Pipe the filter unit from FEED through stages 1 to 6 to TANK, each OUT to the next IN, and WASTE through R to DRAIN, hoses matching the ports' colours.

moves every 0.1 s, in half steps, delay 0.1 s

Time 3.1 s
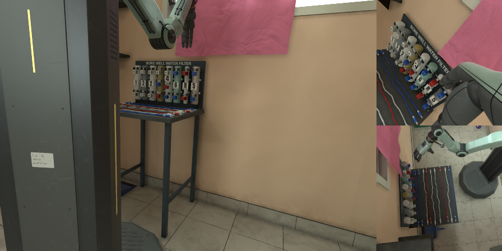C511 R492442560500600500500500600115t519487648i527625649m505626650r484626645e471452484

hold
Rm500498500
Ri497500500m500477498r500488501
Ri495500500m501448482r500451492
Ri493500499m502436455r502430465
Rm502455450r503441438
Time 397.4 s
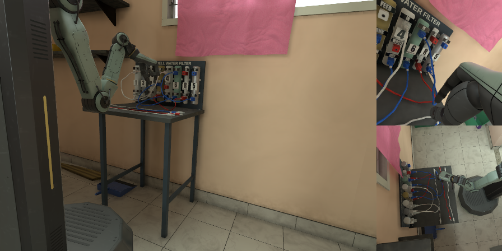C511 R452500547521597513582475552002t520541649i521571651m508553590r487549580e399526479

R568534466464456482500
R570534462466456481500
R572536461468454481500
R574538460470454480500
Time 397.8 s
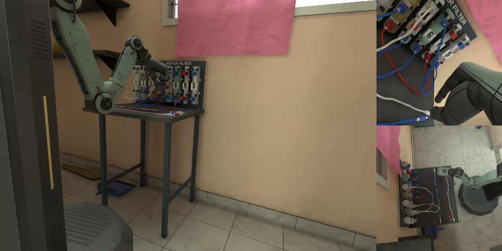C511 R468508538533594497556484582002t520541649i521571651m508553590r487549580e405527472

R575542457473454477500
R575544457476452475500
R566546462478452474500
R532554488481458474500
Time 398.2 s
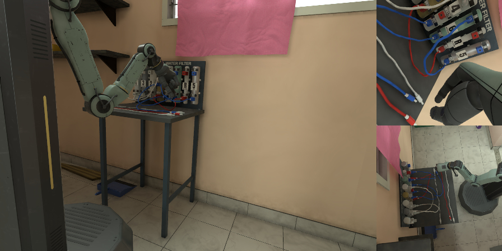C511 R484517529551586494521494598002t520541649i521571651m508553590r487549580e407529463

R495560519486466476500
R450552550491480484500
R424538565496492493500
R444520544
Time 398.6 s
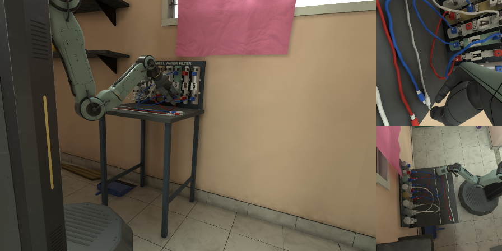C511 R477528538561579497504501600002t520541649i521571651m508553590r487549580e398531459

R480506514
R498500501
hold
R502504499t500501500i501498500
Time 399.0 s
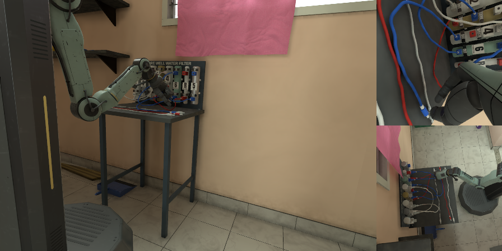C511 R474529540562579497504500600002t520541649i521571651m508553590r487549580e397531459

R506522499t500503499i501496499
R511540498500502500500t501513496i502486495m500500497r500500498
R506544499t500502500i500499500m499500500r499500500
R503536498t500507498i501493498m500500499r500500499
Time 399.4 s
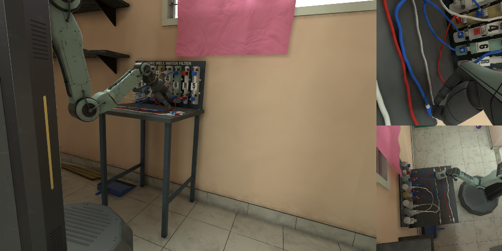C511 R476536540561579497505501600000t520547647i522564648m508553588r487549579e394532456

R509522499t502516494i503483493m500500497r500500497
R516508500t499496501i499504501m500500501r500500501
R517504497501502502500t500493503i499509503
R516502495501506502500i498510503
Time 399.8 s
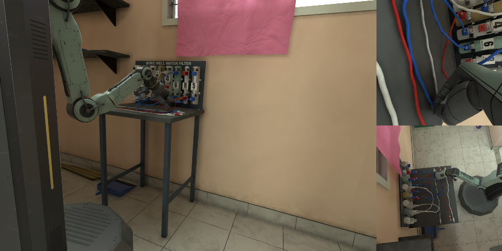C511 R478539539561579497505500600000t519547647i522566650m508553589r486548579e395532456

R529502490500514500500i499504501
R544502484499522498500
R551502480500524500500t500501500
R551502480500526500500
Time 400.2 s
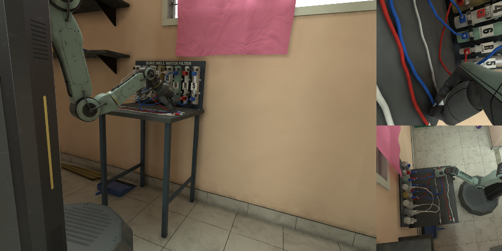C511 R486539536560579489519500598000t520543649i521570651m508553590r486548580e397531458

R551502480500526500500
R549502481499524498500
R542502485499520498500i500499500
R531504489500514500500
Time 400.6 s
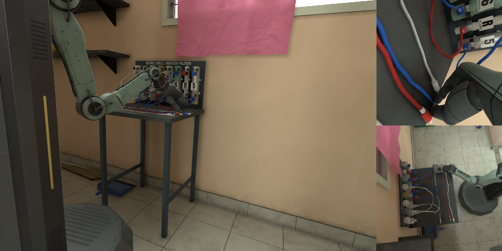C511 R497539531557579478536500593000t519543649i521570650m508553590r486548580e401530461

R519506493500510500500m500499500
R511504496499506498500t500500499
R505504497
hold
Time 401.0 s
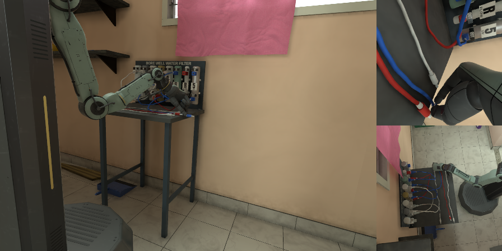C511 R500540530556579475540500591000t519543649i521569651m508552590r486548580e403530462

Rm500501500
hold
hold
Rt500498501i500502500
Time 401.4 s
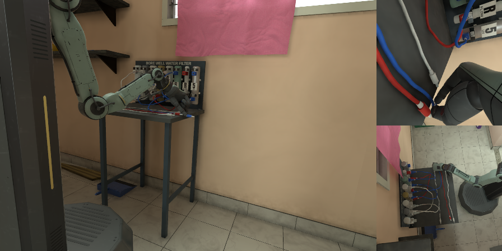C511 R500540530557579475540500592000t519543648i521569651m508553590r486548580e403530462

R502498499501500502500t500495500i499505499
R515500494502500508500t500493500i499507500
R527502487505500513500i499506500
R522506490505500513500
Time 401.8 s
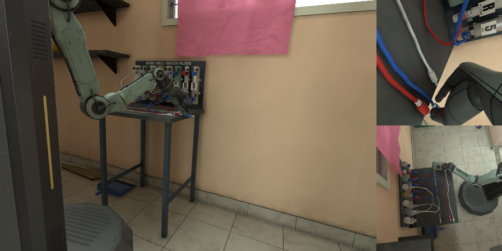C511 R502540529552582477540500592008t519537649i521575650m508553590r486548580e405529463

R509510495503500510500
R500508500
hold
hold
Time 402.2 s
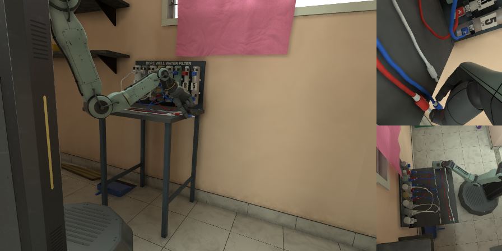C511 R503542528549585478540500592009t519536648i521576650m508553590r486548580e407529463

hold
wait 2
Rt500503500i500497500
Rt500505500i500495500
Rt500505500i501495500
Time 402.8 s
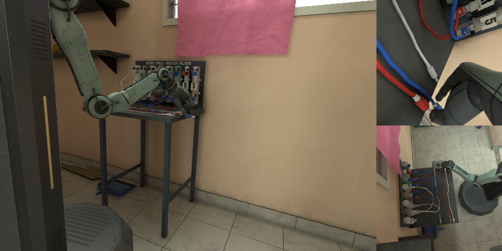C511 R503542528549585478540500592007t519537649i521575650m508553590r486548580e407529463

Rt500504500i501495500
Rt500501500i500498500
Rt501508497i501491497m500499498r500500498
Rt501515495i502485494m500499496r500500496
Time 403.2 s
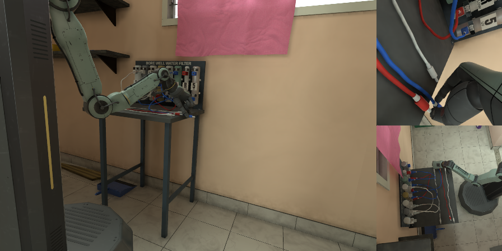C511 R503542528549585478540500592003t519540649i521571651m508553590r486548580e407529463

Rt502518494i503482493
Rm500500496r500500496
Rt502518494m500500496r500500497
Rm500500496r500500497
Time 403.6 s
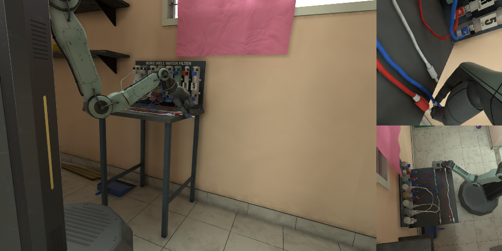C511 R503542528549585478540500592000t520542648i522569650m508552585r486549575e407529463

Rm500500496r500501497
hold
R500494500m500500496r500501497
R500482500
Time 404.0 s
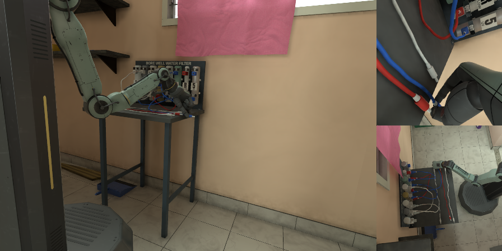C511 R503542528549585478540500592000t520542648i522570650m508552580r486550572e407529463

R499464503501498502500m500500497r500501497
R499442510501490506500m500501498
R499426522499480510500
R495420535499464514500m500501499r500501499
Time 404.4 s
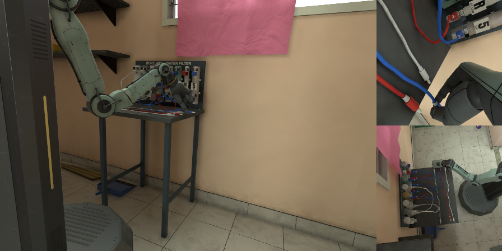C511 R503532530548586481535501594000t520542648i522570650m508553577r486551568e414526468

R494422545501450518500
R495426547503446517500
R495428547505444513500
R493430548509444511500
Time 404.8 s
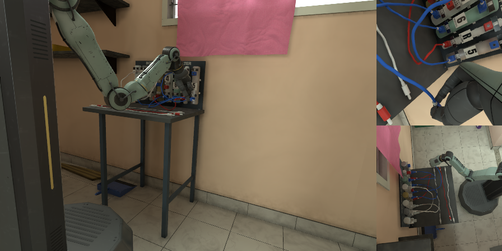C511 R502516540542591498500502600001t520542648i522570650m508554576r486551568e431516475

R494432545512444509500
R495432544515444505500
R495434544518446503500
R494436542520446502500
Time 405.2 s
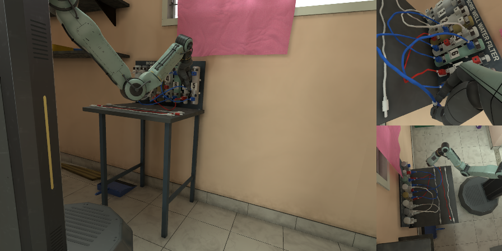C511 R500501551534591523459493591000t520542648i522570650m508554576r486551568e444505480

R496438541521446500500
R496440541524448498500
R498442545529450497500
R501446550530452496500
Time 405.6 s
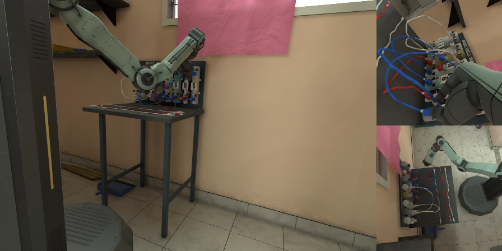C511 R498487562521585548427481565000t520542648i521570650m508554576r486551568e455494484

R507460556527460494500
R516484564519474496500
R522502566511486498500
R521506557
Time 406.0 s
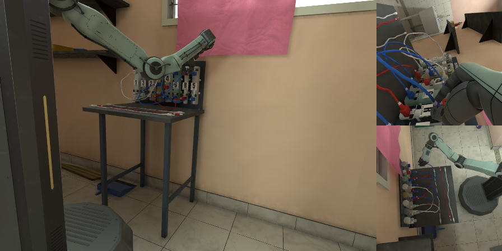C511 R500480575508575566412474540000t520542648i521570650m508554576r486551568e461481491

R516504539
R508502518
hold
hold
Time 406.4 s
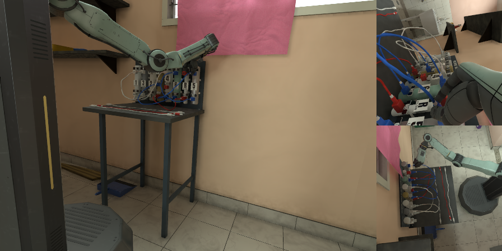C511 R503481583507574567412474539000t520542648i521570650m508554576r486551568e462477493

hold
R502496503490512503500
R504494507483522507500
R502494508489518504500
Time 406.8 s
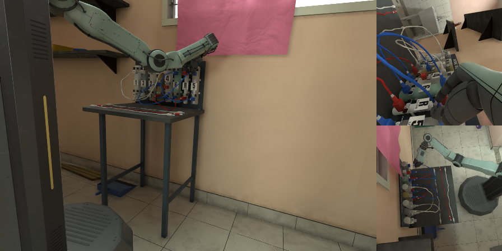C511 R504481583510577563415474545000t520542648i521570650m508554576r486551568e461477494

R501498506
R501500506
R504500507
R503500510
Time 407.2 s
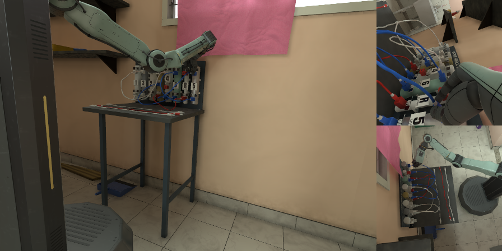C511 R504481584512579560418475551000t520542648i521570650m508554576r486551568e461476495

R503500510
hold
hold
R501498502500500500500
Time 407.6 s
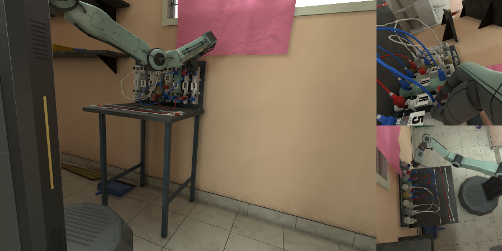C511 R505481586512579560418475551000t520542648i522570650m508554576r486551568e461475496

hold
Rt500516495
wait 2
R502500503
R504498507
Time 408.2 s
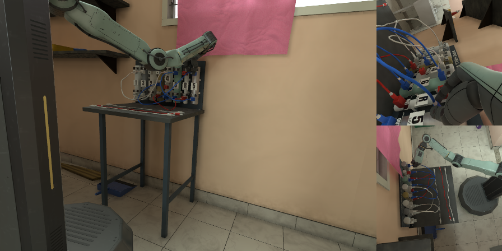C511 R505481586512580559418475551000t520542648i522570650m508554576r486551568e461475496

R505498509
R505500509
R505500509
R505498509
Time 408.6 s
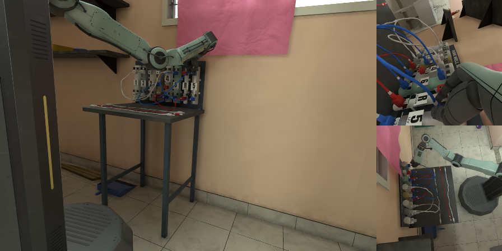C511 R506481587512580559418475551000t518542648i522569650m508554576r486551568e462473497

Rt503517495
hold
hold
hold
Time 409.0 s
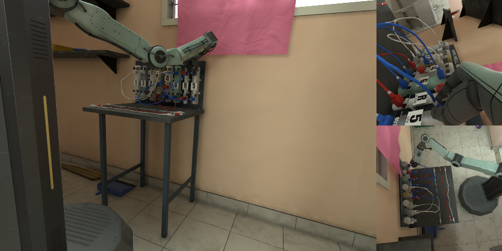C511 R506481588512580559418475551000t519542648i522569649m508554576r486551568e462472497

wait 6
Rt502509497i502492497
R503500501t500499500i500499500
Ri500501500
R502500499t500499500
R501500497i500500499
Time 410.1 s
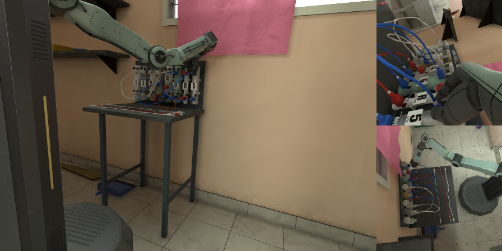C511 R506480588512579559418475551003t519541648i522571650m508554576r486551568e462472497

R498500497t500499500i499500500
R495502491503494498500t500498500i499501500
R494502485510488497500
R492504482511486496500
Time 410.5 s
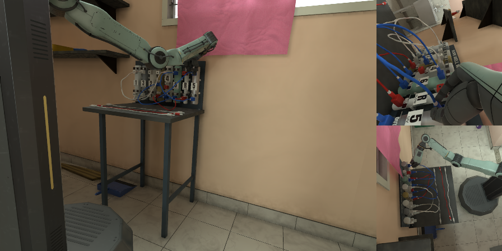C511 R506481587511578561416475548005t519539648i521572650m508554576r486551568e462474496

R493504483510486497500t501499500i500501500m500499506r500498505
R495502491505490497500i500502500m500499505r500499506
Rm500499509r500499506
Rt500499500r500499506
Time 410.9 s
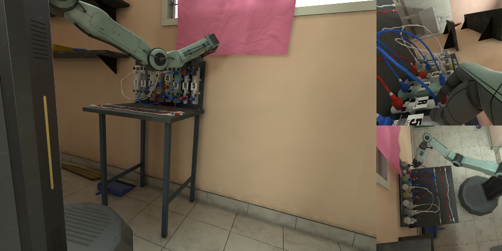C511 R504481584508574567412474539006t519538648i521574650m508553581r486550573e462475494

R498500501i500501500m500501505r500499506
Rt500501500i500499500m500500505r500499505
Rt500504500i500496500
R499500498
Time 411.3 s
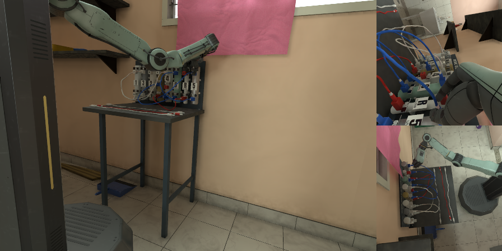C511 R504481584508574567412474539006t519538648i521574650m508552589r486549579e462475494

Rt500504500i500496500
Rt500504500i500496500
Ri501496500
Rt500504500i501496500
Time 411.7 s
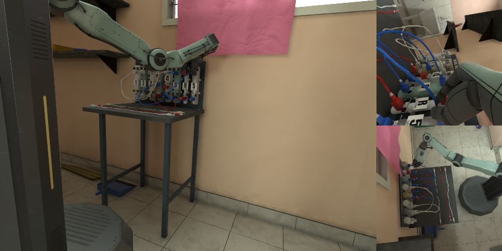C511 R504481584508574567412474539000t520543649i522569650m508552590r486549580e462475494

Rt500498500i501496500
Rt500506498i500494498m500500499r500500499
Rt502519494i503482493m500500497r500500497
Rt503531488i505472487m500499496r500500496
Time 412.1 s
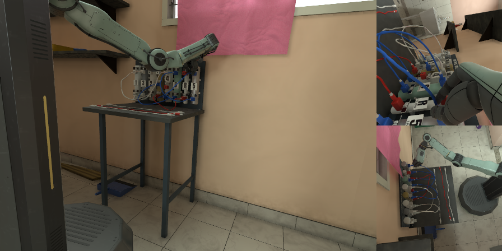C511 R504481584508574567412474539000t520543648i522566650m508552589r486549579e462475494

Rt504533486i506469485m500500496
Rm500500496r500500497
Rm500500496r500500497
R501498502m500500496r500500497
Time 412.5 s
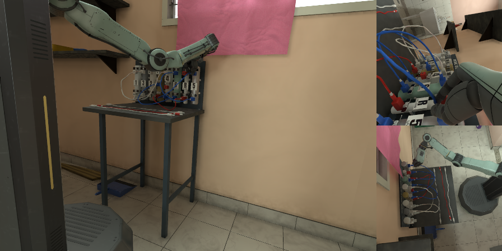C511 R504481584508574567412474539000t520545648i522566650m508552584r486549575e462475494

R500498504m500500496r500501497
Rm500500496r500501497
R501500506
R502500508m500501497r500501497
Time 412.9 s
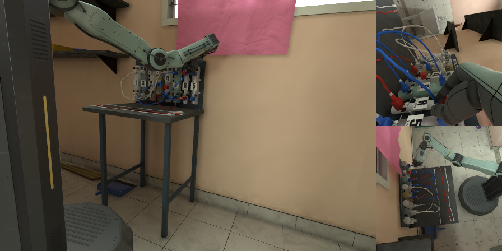C511 R504481584508574567412474539000t520545648i522566650m508552579r486550571e462475494

R504498511
R506498515
R507498517t503532486m500501499r500501498
R508500521
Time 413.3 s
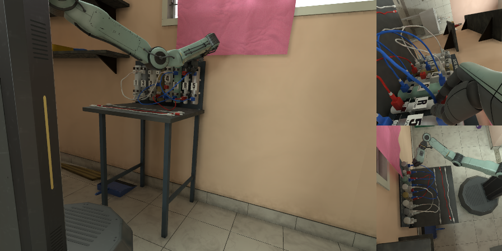C511 R505480584508574566412474539000t521545648i522566650m508553577r486551568e463473495

R508502526
R510502525
R509500520
hold
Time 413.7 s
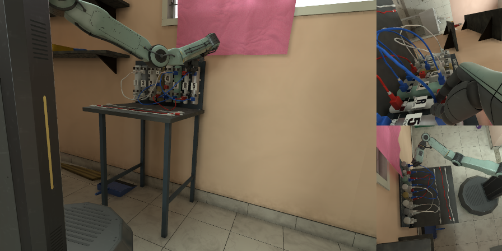C511 R505480586507575566412474539000t523546648i523566650m508554576r486551567e463471496

hold
hold
R503504510
R500506504
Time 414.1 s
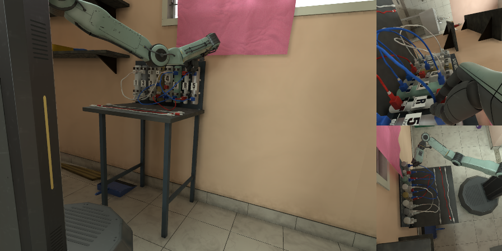C511 R505480586507574566412474539000t523546648i522566650m508554576r486551567e463472496

R497506499
R495504496
hold
hold
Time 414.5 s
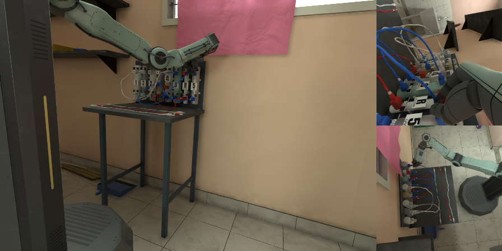C511 R505481585508574567412474539000t522546648i522566650m508554576r486551567e462474495

hold
R498502497t501529488i506471486m500500501r500500501
Rt499516494i503484493m500499505r500498505
R497502495t498500499i500500499m500499511r500498510
R496500493t498495500i500505500m500499507r500500509
R496492489t498494500i499505500r500500507
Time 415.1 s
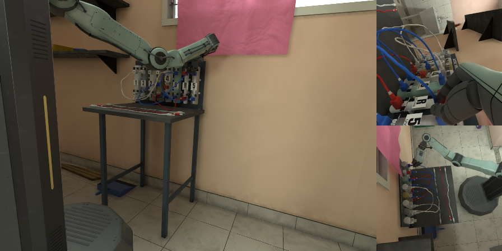C511 R505481585508574567412474539000t520544648i522568650m508552584r486549574e462474495

R496482481i499505500m500500503r500499504
R497464467t500498500i500502500
R490452455499500503500
R462460455492506509500t500501500i500499500m499500502
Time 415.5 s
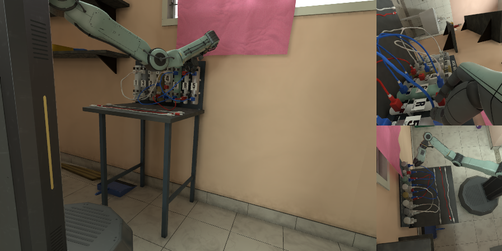C511 R504475579508574567412474539004t519540648i521573650m508552588r486549580e463476492

R431476464481510515500
R404500477475514521500
R387518489474520527500
R379530491471524530500
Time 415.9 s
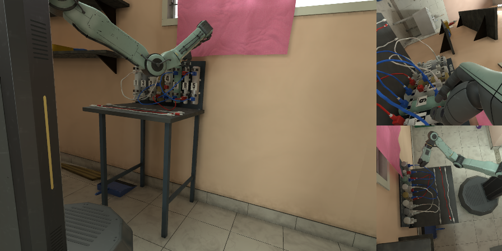C511 R487472572504583555420470551003t519540648i521572650m507552589r486548580e455488492

R379532491471524530500
R380534493473524529500
R380538493475526528500
R381542494476526530500
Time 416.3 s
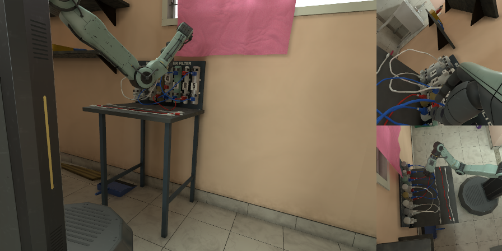C511 R461479569495593538439467572002t519541648i521572650m507552589r486548580e441501492

R384544495479526531500
R389548495479528531500
R389552495479528531500
R390554497480526530500
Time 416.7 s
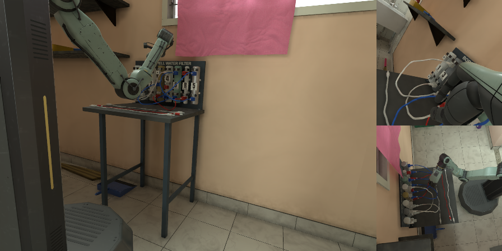C511 R435490567480595524463470588002t519541648i521572650m507552589r486548580e424514489

R392558500481526527500
R394562501480528525500
R396564500482526524500
R396566500483526523500
